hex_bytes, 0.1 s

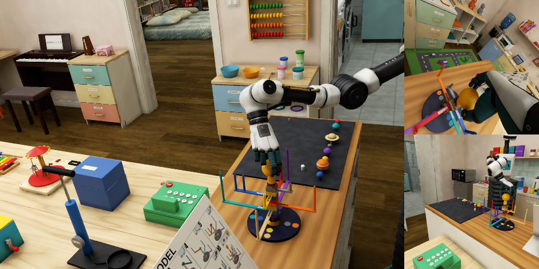R 130 658 988, 0 100 0, 14 0 -99, 58, tips 15 10 124, 24 84 126, 7 83 125, -10 40 66, -22 39 60. Base. Camera 894, -6 46 88, 99 13 0

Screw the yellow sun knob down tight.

80C8027FF7FE80481C74C8098468008007BE8008007C0800800800800800800800800800800
